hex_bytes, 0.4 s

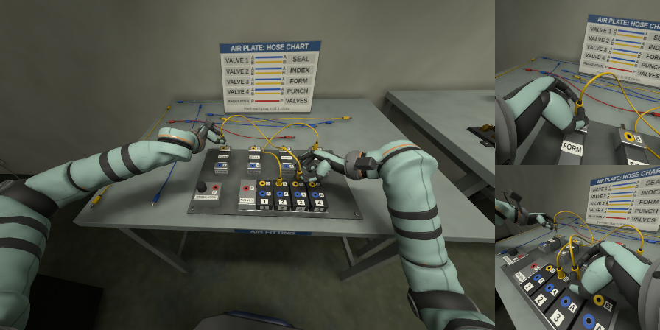R 119 335 280, -75 64 -16, -22 -2 98, 3, tips 16 28 90, 15 48 92, 6 38 53. L -91 332 445, 68 62 39, 48 1 -87, 3, tips 15 -27 90, 15 -48 92, 6 -38 53. Base. Head 9 33. Camera 420, -2 72 69, 100 3 0

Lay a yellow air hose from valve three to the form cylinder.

800800800800800800FFF8008008008008008008008008007F17FD80F800800800FFF800800800800800800800800800800800800800800
